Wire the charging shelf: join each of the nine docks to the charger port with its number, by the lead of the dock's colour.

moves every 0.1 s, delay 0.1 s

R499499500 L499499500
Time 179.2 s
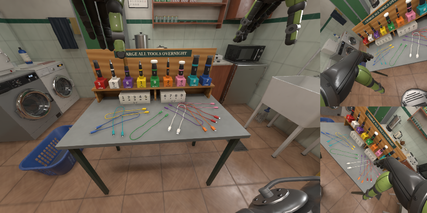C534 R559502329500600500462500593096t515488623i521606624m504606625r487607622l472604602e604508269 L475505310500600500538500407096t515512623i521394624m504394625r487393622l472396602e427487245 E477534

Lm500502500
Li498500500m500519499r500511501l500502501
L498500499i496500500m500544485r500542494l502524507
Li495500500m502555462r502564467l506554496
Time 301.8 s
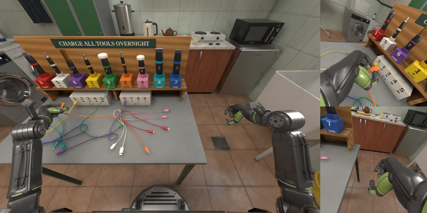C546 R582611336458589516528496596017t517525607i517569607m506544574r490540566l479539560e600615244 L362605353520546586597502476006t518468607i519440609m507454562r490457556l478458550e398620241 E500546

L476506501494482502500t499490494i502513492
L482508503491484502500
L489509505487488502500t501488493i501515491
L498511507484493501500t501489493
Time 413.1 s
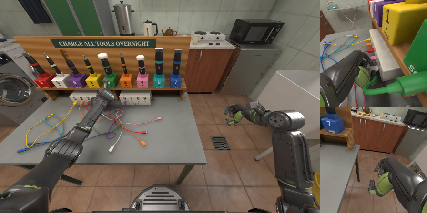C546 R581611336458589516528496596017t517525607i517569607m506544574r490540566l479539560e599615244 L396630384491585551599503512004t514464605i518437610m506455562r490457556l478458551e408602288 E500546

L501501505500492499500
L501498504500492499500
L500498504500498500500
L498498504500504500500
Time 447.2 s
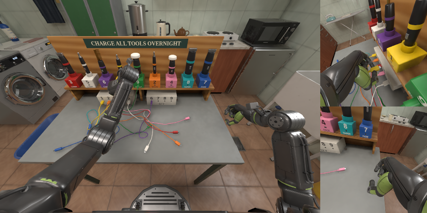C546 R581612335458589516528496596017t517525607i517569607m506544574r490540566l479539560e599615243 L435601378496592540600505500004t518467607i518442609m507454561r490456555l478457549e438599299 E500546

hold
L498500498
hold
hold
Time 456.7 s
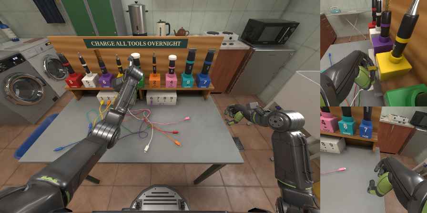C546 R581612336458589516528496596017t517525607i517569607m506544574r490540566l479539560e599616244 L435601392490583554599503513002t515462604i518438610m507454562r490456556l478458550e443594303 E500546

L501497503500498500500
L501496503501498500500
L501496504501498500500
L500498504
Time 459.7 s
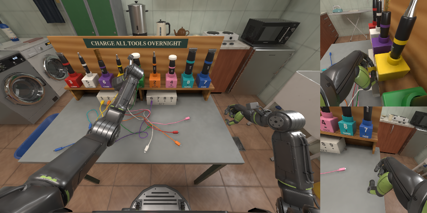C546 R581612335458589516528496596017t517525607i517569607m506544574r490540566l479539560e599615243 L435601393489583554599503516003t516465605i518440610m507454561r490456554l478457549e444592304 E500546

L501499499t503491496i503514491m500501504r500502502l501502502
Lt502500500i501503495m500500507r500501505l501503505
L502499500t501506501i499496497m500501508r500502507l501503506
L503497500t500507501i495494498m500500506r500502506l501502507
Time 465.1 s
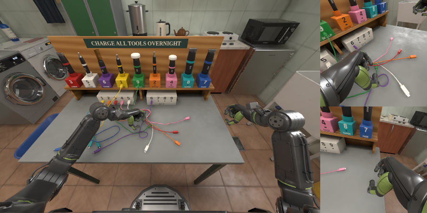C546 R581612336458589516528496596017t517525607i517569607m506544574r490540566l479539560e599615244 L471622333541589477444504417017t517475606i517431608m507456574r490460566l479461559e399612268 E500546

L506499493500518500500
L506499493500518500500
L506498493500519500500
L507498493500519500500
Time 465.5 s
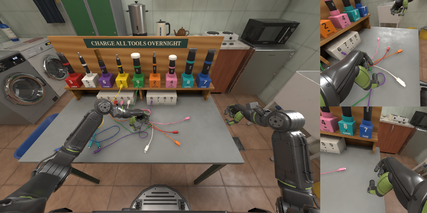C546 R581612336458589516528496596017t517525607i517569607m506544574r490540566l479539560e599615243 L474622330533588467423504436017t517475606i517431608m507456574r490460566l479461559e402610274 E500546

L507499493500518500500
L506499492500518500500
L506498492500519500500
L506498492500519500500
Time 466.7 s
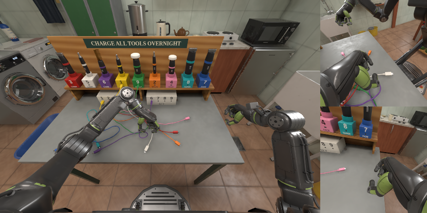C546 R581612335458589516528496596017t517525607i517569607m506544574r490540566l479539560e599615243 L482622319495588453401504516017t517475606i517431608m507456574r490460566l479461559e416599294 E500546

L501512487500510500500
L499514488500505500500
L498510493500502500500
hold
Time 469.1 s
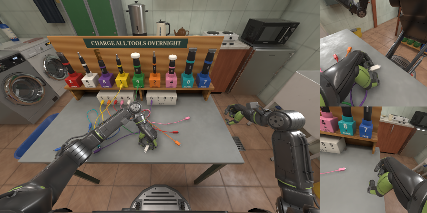C546 R581611336458589516528496596017t517525607i517569607m506544574r490540566l479539560e599615244 L478640309485588455407503538010t519471606i518436608m506456575r490460566l478461560e414605288 E500546

Li501505500
Lt499498500i501505499
Lt499497500i501506499
Li500501500
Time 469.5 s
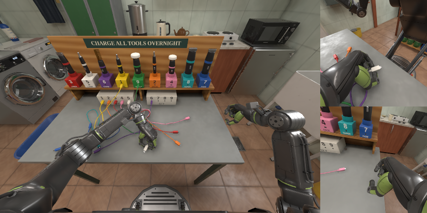C546 R581611336458589516528496596017t517525607i517569607m506544574r490540566l479539560e599615244 L479640309485588455407504538006t519469606i519441608m506456575r490460566l478461560e414605288 E500546

Lt500489495i502510494m500500498r500500498l500500498
Lt501478488i504520485m500500497r500500497l501500497
L500499499t503471480i506527476m500500497
L500494499497500501500m500500497r500500497l501499497
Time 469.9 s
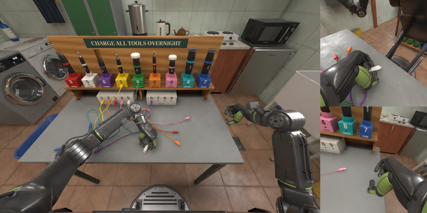C546 R581611336458589516528496596017t517525607i517569607m506544574r490540566l479539560e599615244 L479640309485588455407504538003t519467606i519442608m506456573r490460564l479461558e415605288 E500546

L499487499493500502500t503470478i507529475m500500497r500500497e502491509
L499484500490500504500t502473481i506527478m500500497l501499498e503485514
L499485500488500506500t501477485i505525482m500500497r500500497l500500498e505483516
L500485500485500506500t501481488i505522485m500500497l500500498e508483517
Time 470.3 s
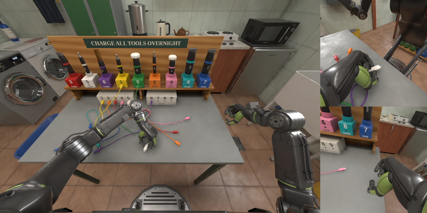C546 R581612335458589516528496596017t517525607i517569607m506544574r490540566l479539560e599615243 L478635308481582445407504537003t519466607i518441609m506456569r490460561l479460555e416600293 E500546

L500483500483500507500t500486491i504518488m500500497r500499497l500500498e509481518
L499483500483499507500i503517489m500500497r500499497l500499498e508481516
L497483501484497507500e505482512
L493484503488491505500i504517489m500500497r500499498l500499498e493486505
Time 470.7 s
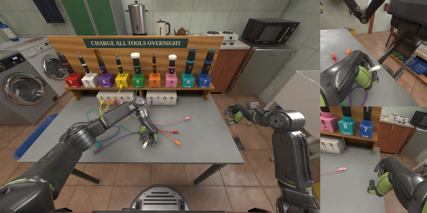C546 R581611335458589516528496596017t517525607i517569607m506544574r490540566l479539560e599615243 L478627308474563427406503535003t519466607i519441609m506456565r490459558l479460552e419592300 E500546

L488485504491486503500e481492498
L486486504494483501500
L486487504496482500500t501486492m500499499r499499499l500499500
L486487504497482500500
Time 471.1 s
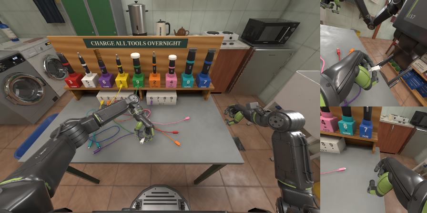C546 R581612335458589516528496596017t517525607i517569607m506544574r490540566l479539560e599615243 L474621309489552415401503514003t518467606i518441609m507456563r490458556l478459551e409590297 E500546

L486488504497481500500
L486488505496481500500
L487488504496483500500
L492492502498490500500
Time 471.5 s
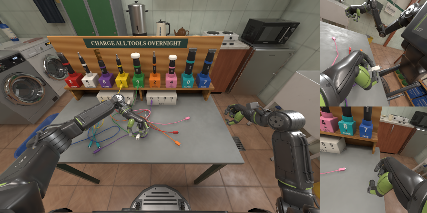C546 R581612335458589516528496596017t517525607i517569607m506544574r490540566l479539560e599615243 L469615312514547413401502486003t518467607i518441609m506455562r490458556l478458551e396589289 E500546

hold
hold
L500500499500500500500
hold
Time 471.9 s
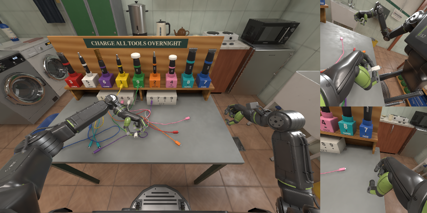C546 R581612335458589516528496596017t517525607i517569607m506544574r490540566l479539560e599615243 L468614312519547413402502480003t518467607i518441609m506455562r490458556l478458551e395589288 E500546

hold
L493494501499492499500
L488489503497484499500
L485487503497482499500
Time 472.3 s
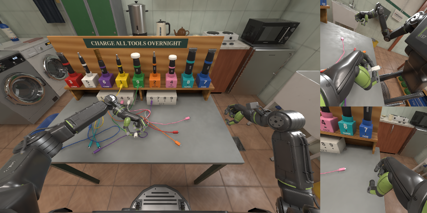C546 R581612335458589516528496596017t517525607i517569607m506544574r490540566l479539560e599615243 L467613313526545415404503472003t518467607i518441609m506455562r490458556l478458551e390589284 E500546

L485487503497482499500
L486487504497481498500
L487488503497481498500
L487488503497481498500
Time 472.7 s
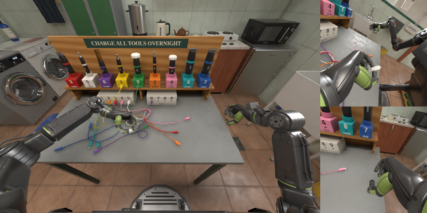C546 R581611335458589516528496596017t517525607i517569607m506544574r490540566l479539560e599615243 L462607315550541424416503446003t518467607i518441609m506455562r490458556l478458551e380586273 E500546

L487487503497481498500
L487487502497482498500
L487488502497482497500
L486489503498481497500
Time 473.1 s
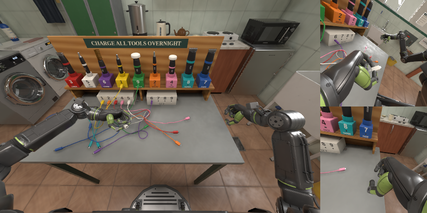C546 R582611336458589516528496596017t517525607i517569607m506544574r490540566l479539560e600615244 L457602317571536439434502425003t518467607i518441609m506455562r490458556l478458551e372580261 E500546

L484489504499481498500
L483491506500482500500
L481493507500482501500
L479494509500481501500
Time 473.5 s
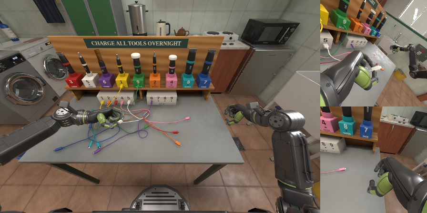C546 R582611336458589516528496596017t517525607i517569607m506544574r490540566l479539560e600615244 L451598321586534461458502409003t518467607i518441609m506455562r490458556l478458551e366572250 E500546

L478496510501481502500
L478497511501482503500
L479497511500483503500
L484497508500487502500
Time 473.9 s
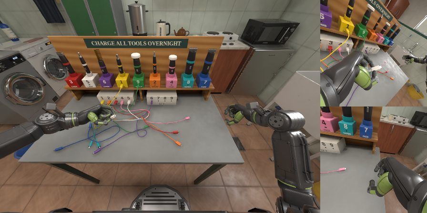C546 R582611336458589516528496596017t517525607i517569607m506544574r490540566l479539560e600615244 L441596327592537487485502401004t518467607i518441609m506455562r490458556l478458551e363561242 E500546

L490498505500492502500
Re500500500 L493499503500494501500e499498494
L494499503500494501500e500500495
L493499503500494501500e499499493
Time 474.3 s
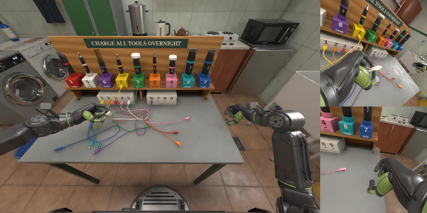C546 R582611336458589516528496596017t517525607i517569607m506544574r490540566l479539560e600615244 L437596330592539498497502400004t518467607i518441609m506455562r490458556l478458551e362559240 E500546

L493498503501494501500e499500494
L493498503500493501500e499503492
L488498506500489502500
L482497509500486503500
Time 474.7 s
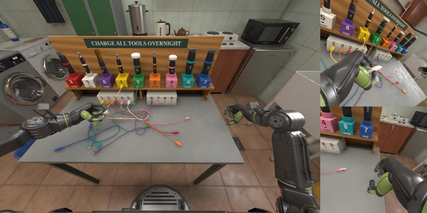C546 R582611336458589516528496596017t517525607i517569607m506544574r490540566l479539560e600615244 L434596332591541508508502400004t518467607i518441609m506455562r490458556l478458551e362560236 E500546

L483497508500487503500
L487497507500489502500
L489497506499491502500
L490498506499491502500
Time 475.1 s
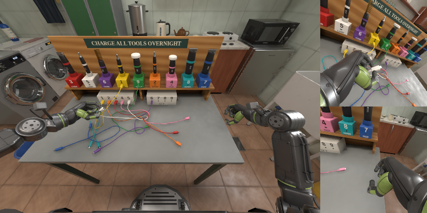C546 R582611336458589516528496596017t517525607i517569607m506544574r490540566l479539560e600615244 L427595336587544524526502403004t518467607i518441609m506455562r490458556l478458551e362559233 E500546

L492498505500492501500i504518488r500499500
L493498504500493501500
L493498504499493501500
L493498504499493501500
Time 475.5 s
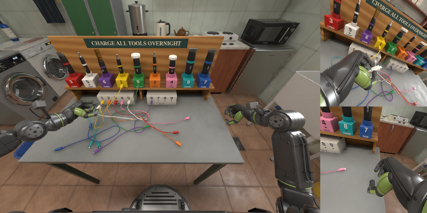C546 R582611336458589516528496596017t517525607i517569607m506544574r490540566l479539560e600615244 L423594339582546533536502407004t519467607i518442609m506455562r490457556l478458551e362558232 E500546

L493498504500493501500
L492499504500494501500
L489498506499491502500
L484498510498485503500
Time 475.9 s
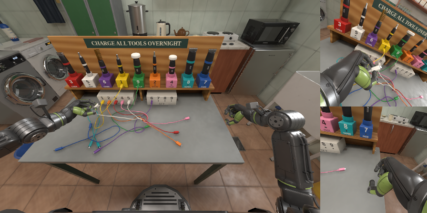C546 R582611336458589516528496596017t517525607i517569607m506544574r490540566l479539560e600615244 L419594341578547541546502411004t519467607i518442609m506455562r490457556l478458551e363562231 E500546

L481496513498482503500e501507505
L479496513498481503500e500499509
L479497513498481503500
L480497513498481502500
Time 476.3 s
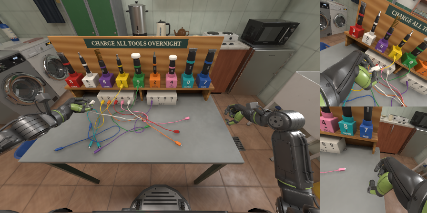C546 R582611336458589516528496596017t517525607i517569607m506544574r490540566l479539560e600616244 L410593347562552559568502427004t519467607i518442609m506455562r490457556l478458551e363562234 E500546

L480496513497481502500
L479496513497481502500e500462529
L480496514497482502500t500484491i504519486
L481497514497482502500t500485492i504518487
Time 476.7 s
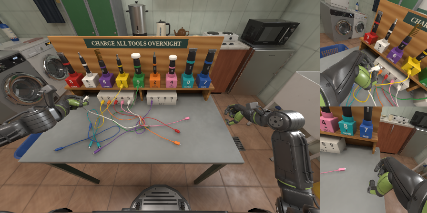C546 R582612336458589516528496596017t517525607i517569607m506544574r490540566l479539560e600616244 L400592354542556572586502448004t519467607i518442609m506455562r490457556l478458551e363547246 E500546

L480496513497481502500i504517488
L480496513497481502500
L480497514496481501500t500484491i504519486
L480496514496481501500t500486492i504517488
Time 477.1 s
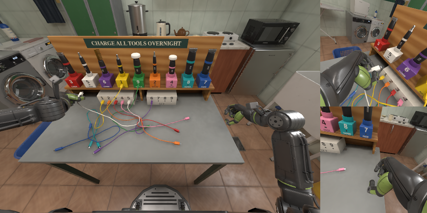C546 R582611336458589516528496596017t517525607i517569607m506544574r490540566l479539560e600615244 L390591360519560578597502474004t519467607i518442609m506455562r490457556l478458551e368535260 E500546

L481498516495483501500
L484502519491485501500
L489507521487490501500
L495512522484495502500t501482490i505520485
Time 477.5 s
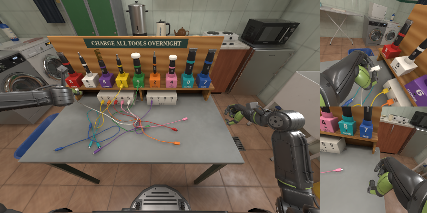C546 R582611336458589516528496596017t517525607i517569607m506544574r490540566l479539560e600615244 L382592368500569573600502498004t519467607i518442609m506455562r490457556l478458551e378528274 E500546

L499514521483499501500t501479488i505522483
L501514520483500500500t502476485i506525480
L500511516486500500500t502474482i507527477
L501507511490500501500t503471479i507528473
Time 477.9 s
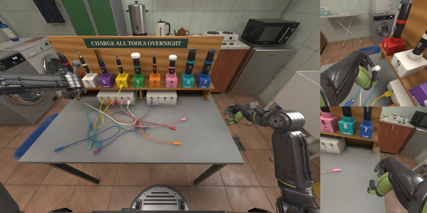C546 R581612335458589516528496596017t517525607i517569607m506544574r490540566l479539560e599615243 L381600377498585553600503500004t519467607i518442609m506455562r490457556l478458551e388527287 E500546

L500504506494500501500t502475483i506526477m500499500r500500499l500500499
Lt501479487i505523482m500499498r500499498l500499498
Lt500483490i504520485
Lt500486492i504517487m500500499
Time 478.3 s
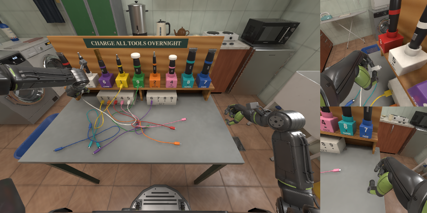C546 R581611335458589516528496596017t517525607i517569607m506544574r490540566l479539560e599615243 L381602379497588547600504499004t519467607i519442609m506454561r490456555l478457550e390528290 E500546

Lm500500501l500501501
hold
Li504517488r500500501l501501501
L501498499
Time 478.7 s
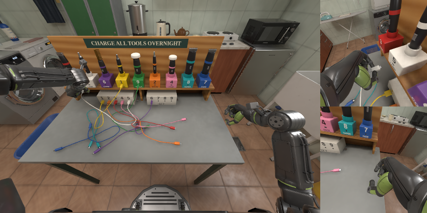C546 R581612335458589516528496596017t517525607i517569607m506544574r490540566l479539560e599615243 L381602379497588547600504499004t519467607i518442609m506454562r490456555l478458550e390528290 E500546

hold
hold
L500499500
L501498506499501499500
L503497512499502499500
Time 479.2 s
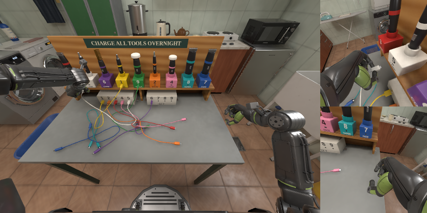C546 R581611335458589516528496596017t517525607i517569607m506544574r490540566l479539560e600615243 L382601381498589546600503499004t519467607i518442609m506454562r490456555l478458550e391528291 E500546

L504496514499502500500
L503497512499502500500
L502497507
hold
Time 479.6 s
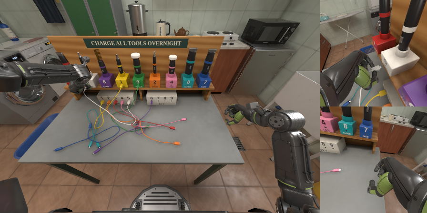C546 R581612335458589516528496596017t517525607i517569607m506544574r490540566l479539560e599615243 L383600386499589545600503496004t519467607i518442609m506454562r490456555l478458550e394529293 E500546

L500499498500500500500
hold
hold
hold
L499499505499499500500
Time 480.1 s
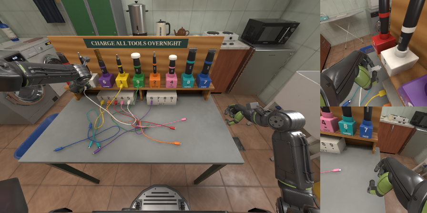C546 R581611335458589516528496596017t517525607i517569607m506544574r490540566l479539560e599615243 L383601386499589545600503496004t519467607i518442609m506454562r490456555l478458550e394529294 E500546

L499498509499498501500
L500498508499498501500
L500498505e509500506
L501497502
